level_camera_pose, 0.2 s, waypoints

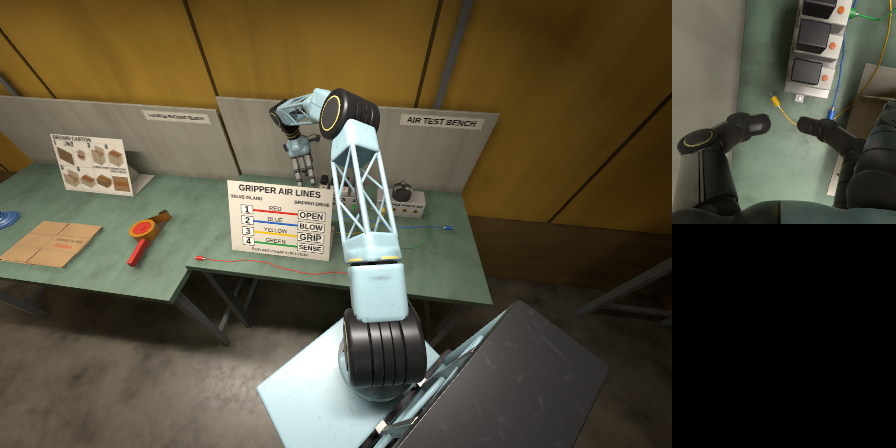R -122 710 966, 29 96 3, -1 3 -100, 32, tips 0 -29 158, 30 125 157, 0 27 160, -30 123 158. Base. Camera 1708, 0 75 66, 100 0 0
R470677492529596503499503400032t500500500i500500500m500500500r500500500 B500500500

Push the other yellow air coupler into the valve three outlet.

R467679493529596502508500400032r500501499
